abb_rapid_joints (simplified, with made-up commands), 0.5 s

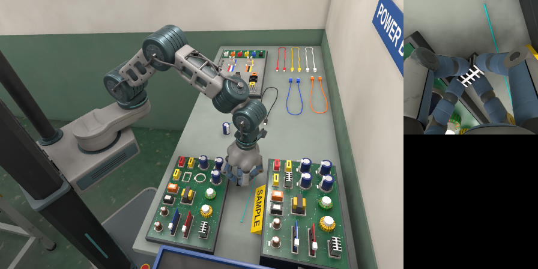R joints 8 69 47 81 6 56 52, 303 -460 836, -7 7 -100, -69 -73 0, 12, tips 0 -16 154, 22 0 157, 0 15 155, -23 0 157. Torso joints 583. Base. Camera -103 -795 1531, 46 57 -68, 70 -70 -12
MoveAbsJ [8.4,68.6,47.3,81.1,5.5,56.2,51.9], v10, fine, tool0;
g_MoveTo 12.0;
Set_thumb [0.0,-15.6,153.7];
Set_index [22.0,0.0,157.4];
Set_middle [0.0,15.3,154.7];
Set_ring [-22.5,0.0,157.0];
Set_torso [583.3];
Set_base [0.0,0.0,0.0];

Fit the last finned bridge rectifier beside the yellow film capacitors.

MoveAbsJ [8.2,68.9,41.4,82.3,6.6,60.8,49.2], v100, fine, tool0;
g_MoveTo 0.0;
Set_thumb [0.0,8.2,136.8];
Set_index [-25.0,0.0,117.4];
Set_middle [0.0,-23.7,120.7];
Set_ring [24.5,0.0,118.0];
